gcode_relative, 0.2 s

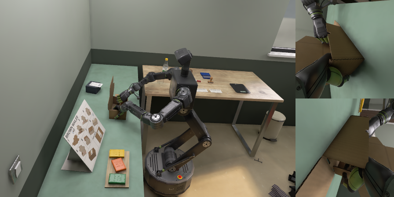R 571 -98 39, 82 -17 -55, 20 98 -1, 0, tips 14 34 108, 20 47 107, 6 47 65, -10 43 56, -22 42 51. L 559 121 22, 56 6 -83, -3 100 5, 7, tips 14 -33 124, 20 -55 123, 4 -54 125, -13 -54 121, -28 -55 109. Base. Camera 459 1694 1130, -8 -86 -50, -99 4 9

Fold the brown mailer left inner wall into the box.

T2 G91 G1 X-0.3 Y0.2 Z-2.2 A0.0 B0.0 C0.0 S0.0
